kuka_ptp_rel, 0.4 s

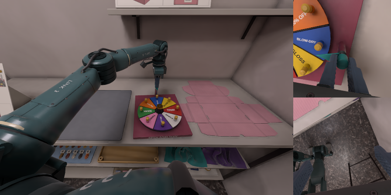R joints -6 108 18 113 -69 93 -152, 353 -398 1052, 0 0 -100, 0 -100 0, 110. L joints 97 6 -96 38 -82 92 -41, 624 103 971, 0 0 -100, 95 30 0, 19. Torso joints 360. Base. Head 16 40. Camera 111 23 1298, 74 21 -64, 27 -96 0

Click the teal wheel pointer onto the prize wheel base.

L: PTP_REL {A1 -0.90, A2 0.20, A3 -0.20, A4 0.49, A5 -0.32, A6 -0.95, A7 0.26}
L: GRIP(0.0)
